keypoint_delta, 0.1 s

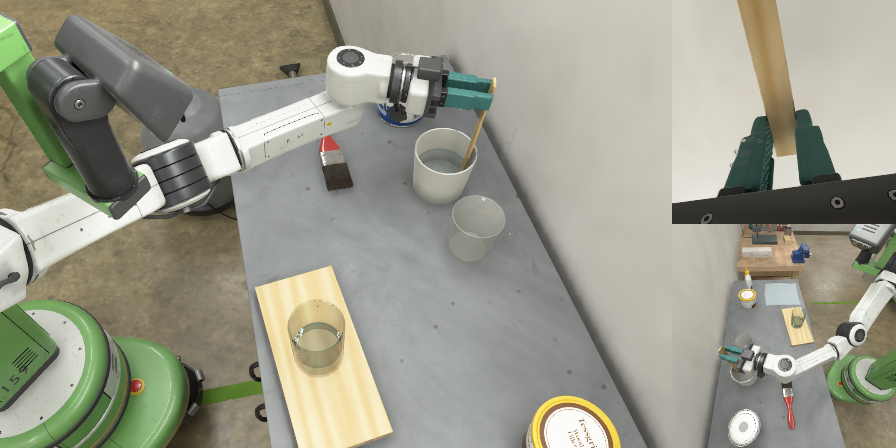R 239 628 683, 99 5 -16, 16 0 99, 23. Camera 872, 0 83 56, 100 0 0

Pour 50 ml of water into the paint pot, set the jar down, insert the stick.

R504512499501501505499501496
